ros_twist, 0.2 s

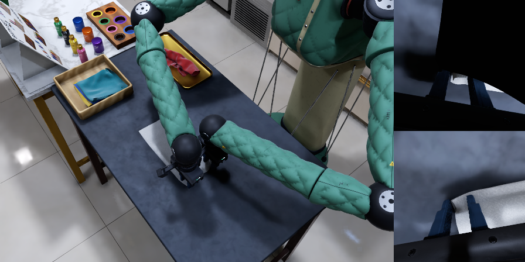R 722 200 13, 0 -4 -100, 16 -99 4, 26. L 617 179 13, 0 -4 -100, 15 -99 4, 30. Base. Camera 992 712 1104, -30 -50 -81, -86 51 0

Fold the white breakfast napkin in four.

right_twist: {linear: {x: 0.000, y: -0.009, z: 0.000}, angular: {x: -0.02, y: -0.02, z: 0.00}}
right_gripper: {position: 0.026}
left_twist: {linear: {x: 0.001, y: -0.011, z: 0.000}, angular: {x: -0.01, y: 0.00, z: 0.00}}
left_gripper: {position: 0.024}
cmd_vel: {linear: {x: 0.000, y: 0.000}, angular: {z: 0.00}}
